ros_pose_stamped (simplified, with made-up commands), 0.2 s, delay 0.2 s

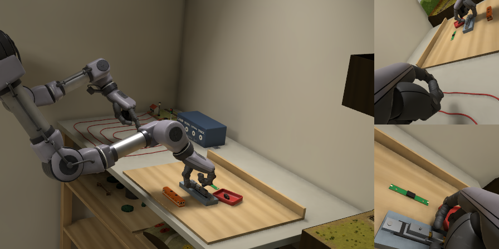R 597 -445 30, 4 -2 -100, 92 -40 5, 10, tips 15 28 108, 22 63 109, 5 44 68, -11 40 61, -27 39 55. L 622 12 81, 4 -11 -99, -52 85 -12, 0, tips 33 -78 95, 26 -110 121, 5 -40 64, -11 -37 59, -27 -36 54. Base. Camera -501 -1605 769, 63 71 -32, 77 -64 9
right_pose: {position: {x: 0.5967, y: -0.4452, z: 0.0304}, orientation: {x: 0.836, y: 0.548, z: 0.011, w: 0.021}}
right_gripper: {position: 0.0102}
right_thumb: {thumb_x: 0.0150, thumb_y: 0.0282, thumb_z: 0.1085}
right_index: {index_x: 0.0223, index_y: 0.0629, index_z: 0.1093}
right_middle: {middle_x: 0.0050, middle_y: 0.0440, middle_z: 0.0675}
right_ring: {ring_x: -0.0114, ring_y: 0.0405, ring_z: 0.0610}
right_little: {little_x: -0.0274, little_y: 0.0387, little_z: 0.0547}
left_pose: {position: {x: 0.6224, y: 0.0121, z: 0.0806}, orientation: {x: -0.269, y: 0.961, z: -0.060, w: 0.004}}
left_gripper: {position: 0.0000}
left_thumb: {thumb_x: 0.0329, thumb_y: -0.0783, thumb_z: 0.0948}
left_index: {index_x: 0.0265, index_y: -0.1104, index_z: 0.1215}
left_middle: {middle_x: 0.0050, middle_y: -0.0399, middle_z: 0.0643}
left_ring: {ring_x: -0.0112, ring_y: -0.0373, ring_z: 0.0585}
left_little: {little_x: -0.0268, little_y: -0.0358, little_z: 0.0543}
base: {forward: 0.0000, left: 0.0000, turn_left: 0.000}

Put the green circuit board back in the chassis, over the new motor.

right_pose: {position: {x: 0.6241, y: -0.4362, z: 0.0554}, orientation: {x: 0.825, y: 0.565, z: 0.008, w: 0.014}}
right_gripper: {position: 0.0119}
right_thumb: {thumb_x: 0.0150, thumb_y: 0.0278, thumb_z: 0.1086}
right_index: {index_x: 0.0221, index_y: 0.0639, index_z: 0.1093}
right_middle: {middle_x: 0.0050, middle_y: 0.0432, middle_z: 0.0742}
right_ring: {ring_x: -0.0115, ring_y: 0.0400, ring_z: 0.0654}
right_little: {little_x: -0.0274, little_y: 0.0377, little_z: 0.0586}
left_thumb: {thumb_x: 0.0326, thumb_y: -0.0782, thumb_z: 0.0946}
left_index: {index_x: 0.0263, index_y: -0.1095, index_z: 0.1211}
left_middle: {middle_x: 0.0050, middle_y: -0.0396, middle_z: 0.0649}
left_ring: {ring_x: -0.0113, ring_y: -0.0371, ring_z: 0.0593}
left_little: {little_x: -0.0267, little_y: -0.0359, little_z: 0.0542}
